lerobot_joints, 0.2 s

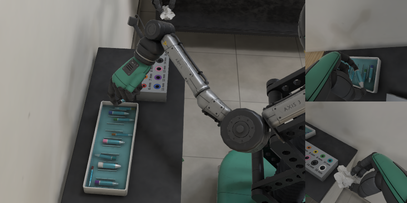R joints 83 75 -93 108 -90 37 -156, 498 -238 117, -8 36 -93, 98 22 0, 9, tips 14 29 125, 25 55 126, 6 50 127, -10 43 56, -22 42 51. L joints 55 22 -55 90 16 -104 84, 560 128 88, -1 -2 -100, -74 -67 2, 37, tips 15 -12 124, 15 -82 125, 6 -45 63, -10 -43 56, -22 -42 51. Torso joints 309. Base. Camera 385 898 960, 9 -65 -75, -99 -13 0
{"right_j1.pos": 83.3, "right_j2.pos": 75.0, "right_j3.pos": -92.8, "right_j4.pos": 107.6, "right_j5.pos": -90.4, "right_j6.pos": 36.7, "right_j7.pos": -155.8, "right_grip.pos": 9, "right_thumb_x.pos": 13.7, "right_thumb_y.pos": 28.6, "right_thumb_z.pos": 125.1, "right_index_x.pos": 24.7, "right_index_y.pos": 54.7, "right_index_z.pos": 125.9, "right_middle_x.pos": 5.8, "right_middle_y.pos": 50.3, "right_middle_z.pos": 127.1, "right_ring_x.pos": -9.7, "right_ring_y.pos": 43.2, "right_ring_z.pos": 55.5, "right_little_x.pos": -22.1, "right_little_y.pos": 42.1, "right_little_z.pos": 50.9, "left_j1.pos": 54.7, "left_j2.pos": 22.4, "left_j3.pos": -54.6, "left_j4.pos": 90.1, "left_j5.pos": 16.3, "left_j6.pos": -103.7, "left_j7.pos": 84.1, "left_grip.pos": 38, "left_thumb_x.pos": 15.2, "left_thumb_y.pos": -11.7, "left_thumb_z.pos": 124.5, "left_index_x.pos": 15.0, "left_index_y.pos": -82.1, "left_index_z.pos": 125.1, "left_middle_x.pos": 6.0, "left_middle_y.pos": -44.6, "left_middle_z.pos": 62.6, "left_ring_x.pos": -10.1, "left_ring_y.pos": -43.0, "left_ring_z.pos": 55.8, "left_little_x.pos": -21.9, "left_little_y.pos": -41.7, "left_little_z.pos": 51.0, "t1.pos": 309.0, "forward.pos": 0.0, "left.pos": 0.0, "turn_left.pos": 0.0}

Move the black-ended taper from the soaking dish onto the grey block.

{"right_j1.pos": 83.3, "right_j2.pos": 75.1, "right_j3.pos": -92.8, "right_j4.pos": 107.6, "right_j5.pos": -90.5, "right_j6.pos": 36.7, "right_j7.pos": -155.7, "right_grip.pos": 0, "right_thumb_x.pos": 16.7, "right_thumb_y.pos": 46.8, "right_thumb_z.pos": 120.1, "right_index_x.pos": 21.9, "right_index_y.pos": 45.8, "right_index_z.pos": 122.2, "right_middle_x.pos": 5.2, "right_middle_y.pos": 40.5, "right_middle_z.pos": 121.7, "right_ring_x.pos": -9.8, "right_ring_y.pos": 43.5, "right_ring_z.pos": 55.3, "right_little_x.pos": -21.8, "right_little_y.pos": 42.1, "right_little_z.pos": 50.9, "left_j1.pos": 58.9, "left_j2.pos": 14.0, "left_j3.pos": -58.1, "left_j4.pos": 81.6, "left_j5.pos": 16.5, "left_j6.pos": -114.8, "left_j7.pos": 101.0, "left_grip.pos": 22, "left_thumb_x.pos": 15.3, "left_thumb_y.pos": -20.6, "left_thumb_z.pos": 123.9, "left_index_x.pos": 15.2, "left_index_y.pos": -73.1, "left_index_z.pos": 125.2, "left_middle_x.pos": 6.0, "left_middle_y.pos": -44.6, "left_middle_z.pos": 62.5, "left_ring_x.pos": -10.2, "left_ring_y.pos": -43.3, "left_ring_z.pos": 55.5, "left_little_x.pos": -21.1, "left_little_y.pos": -40.9, "left_little_z.pos": 50.9, "t1.pos": 309.3, "forward.pos": 0.1, "left.pos": 0.0, "turn_left.pos": 0.0}
